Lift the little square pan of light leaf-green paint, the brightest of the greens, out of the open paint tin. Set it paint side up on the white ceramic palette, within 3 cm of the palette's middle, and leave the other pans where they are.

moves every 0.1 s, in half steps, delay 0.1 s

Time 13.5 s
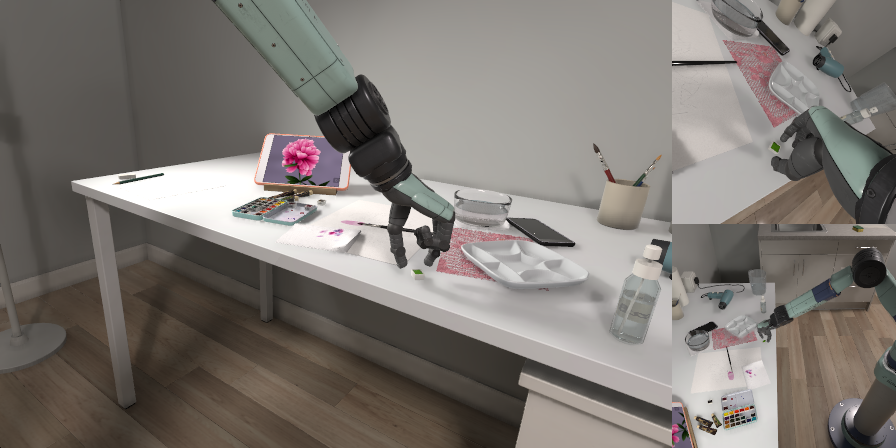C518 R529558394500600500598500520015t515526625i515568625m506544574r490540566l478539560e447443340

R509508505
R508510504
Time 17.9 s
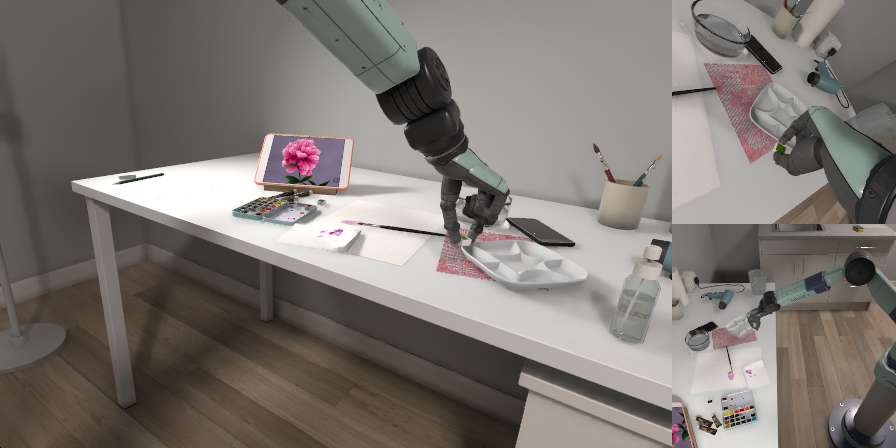C518 R552548399500600500596500527003t515535624i516560625m506545563r489542556l478542551e464455332

R618514518502490499500
R597526515502492499500
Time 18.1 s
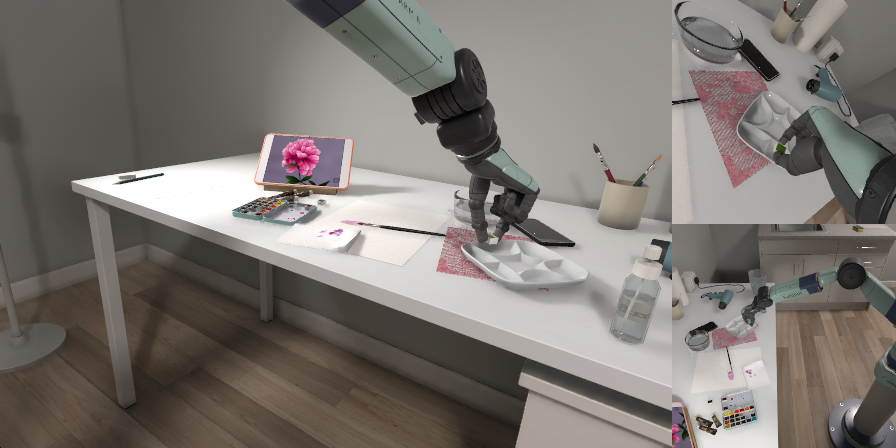C518 R563549400499600499595501530003t515535624i516560625m506545563r489542556l478542551e471466332

R570532510
R541532506
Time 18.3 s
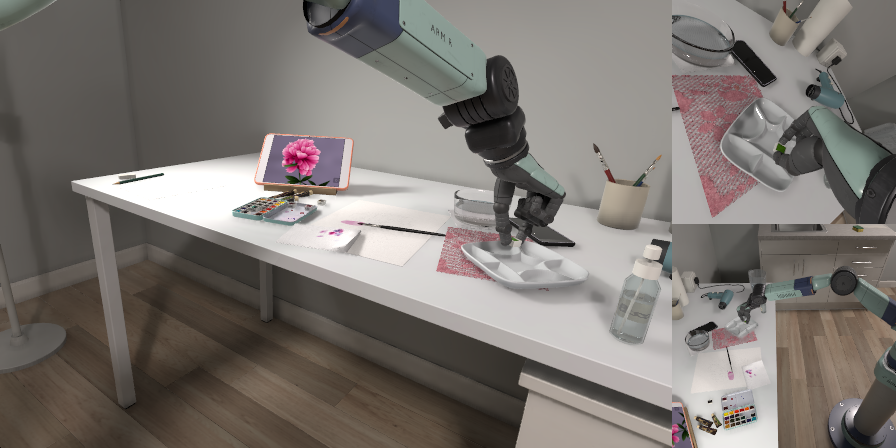C518 R571551402499600500595501532003t515535624i516560625m506545563r489542556l478542551e475475333

R518524503
R504514502
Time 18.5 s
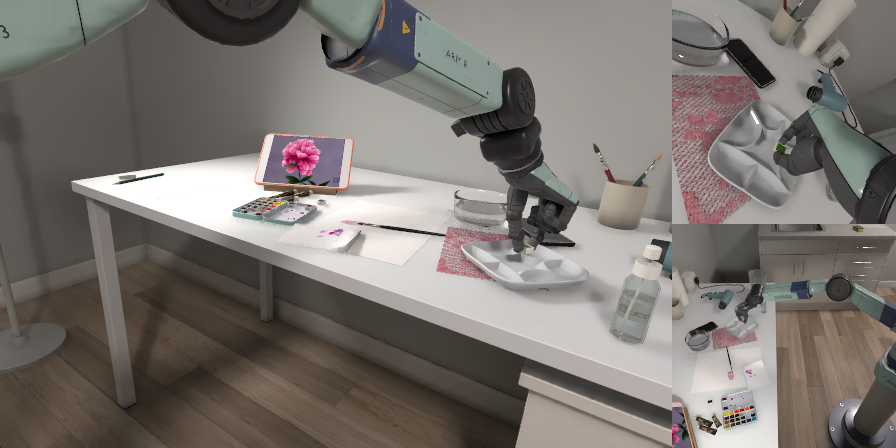C518 R574554402500600500595500533003t515535624i516560625m506545563r489542556l478542551e476479333

hold
hold
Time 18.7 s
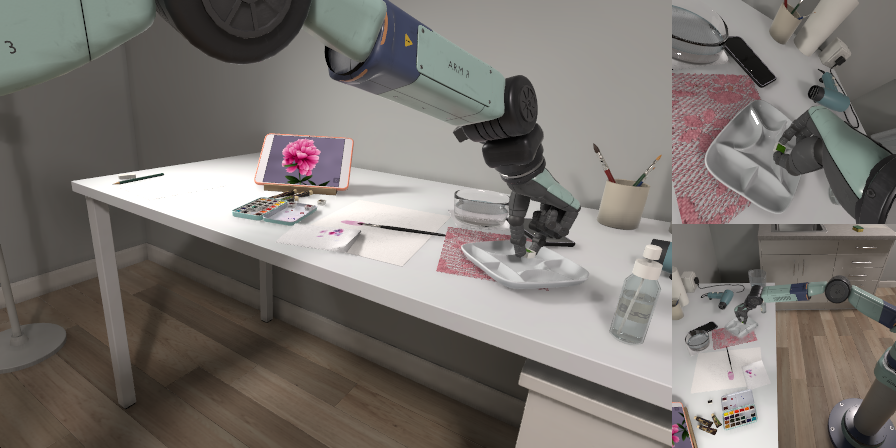C518 R574555402500600500594500533003t515535624i516560625m506545563r489542556l478542551e476479333

hold
R500500500
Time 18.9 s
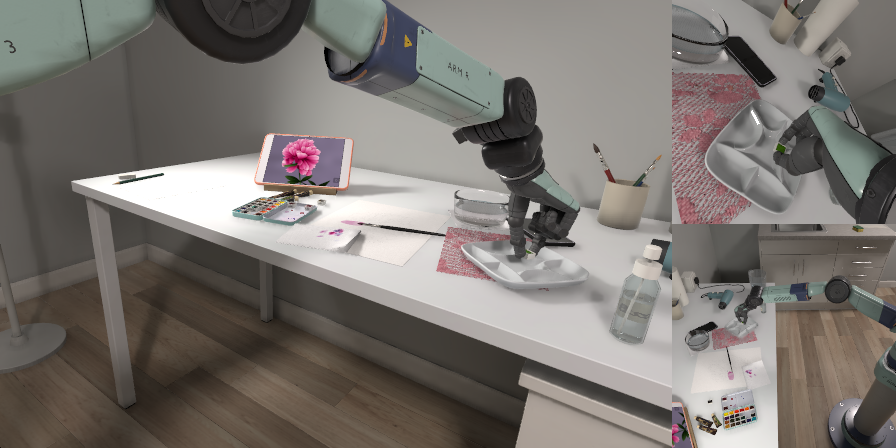C518 R574555402500600500595500533003t515535624i516560625m506545563r489542556l478542551e476479333

R500504503
R499508506
R499512508
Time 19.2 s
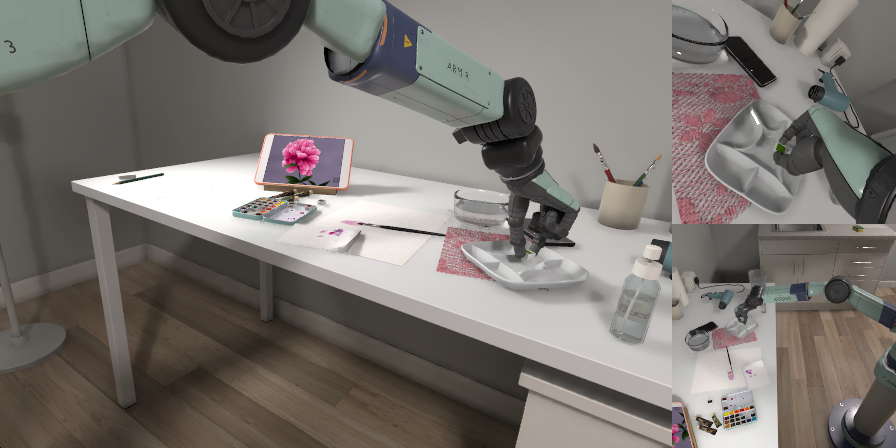C518 R574556402500600500595500533003t515535624i516560625m506545563r489542556l478542551e476480334

R499512508
R499514506
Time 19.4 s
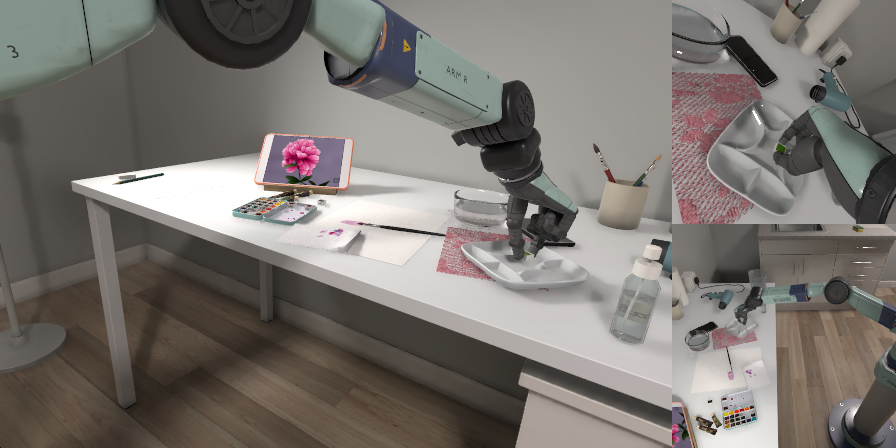C518 R574556403500600500595500533003t515535624i516560625m506545563r489542556l478542551e476481334

R500514503
R500516500
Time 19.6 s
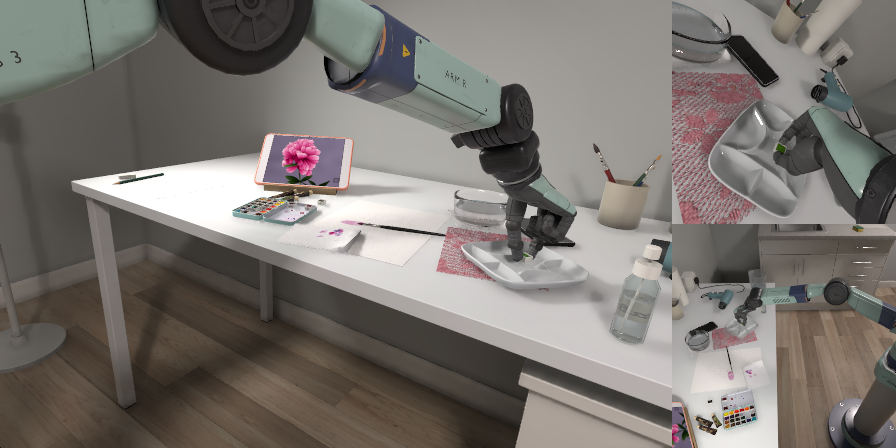C518 R574558403500600500595500533003t515535624i516560625m506545563r489542556l478542551e476481335

R500516500
R500516500
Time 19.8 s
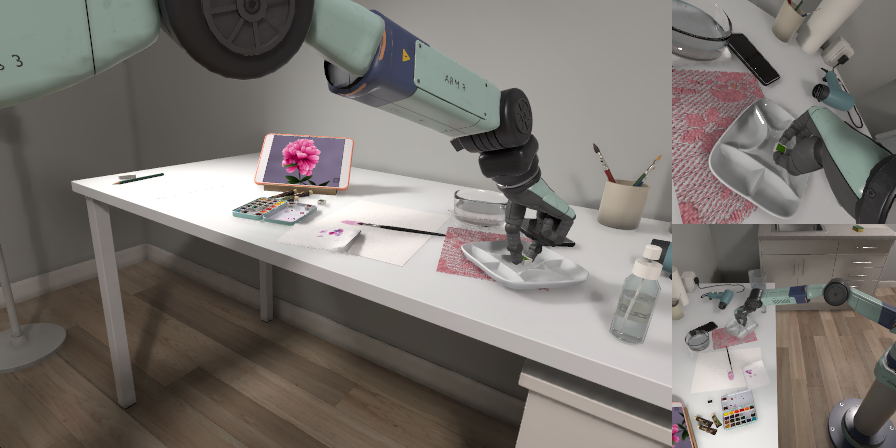C518 R574559403500600500595500533003t515535624i516560625m506545563r489542556l478542551e476482335

R500516500
R500514500
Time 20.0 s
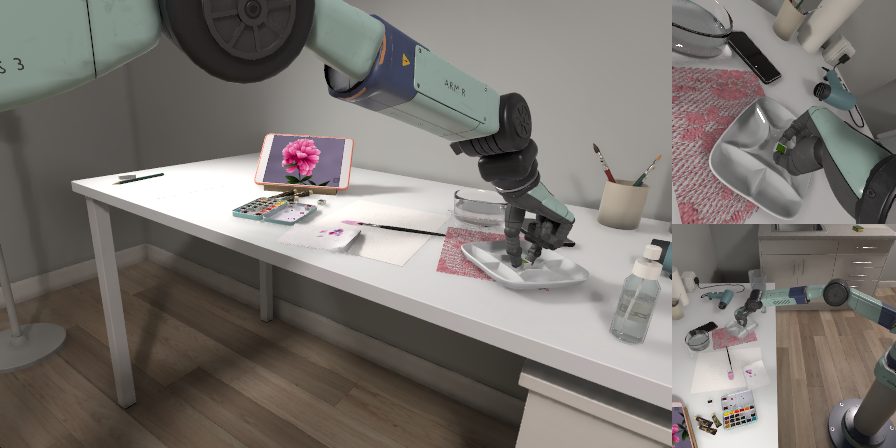C518 R574560403500600500595500533003t515534624i516560625m506545563r489542556l478542551e476483335

R500500500
hold
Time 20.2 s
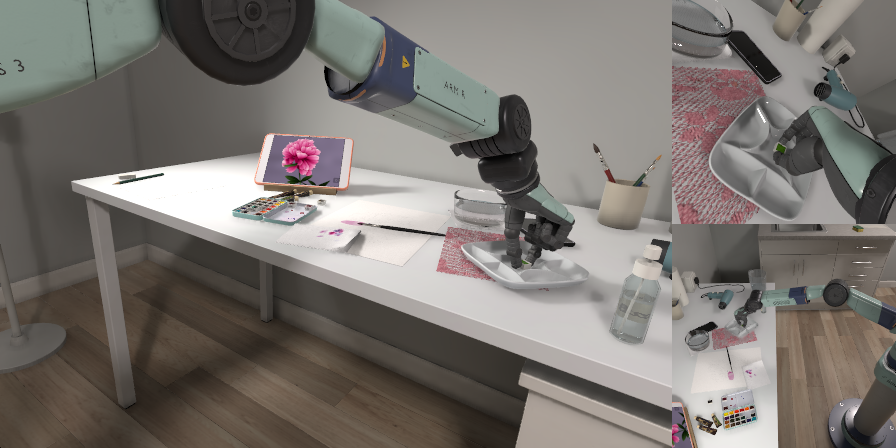C518 R574560403500600500595500533003t515535624i516560625m506545563r489542556l478542551e476483335

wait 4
Rt502511497r500501500
Rt501505499i501495499
R500500500t500499500i500501500r500499500
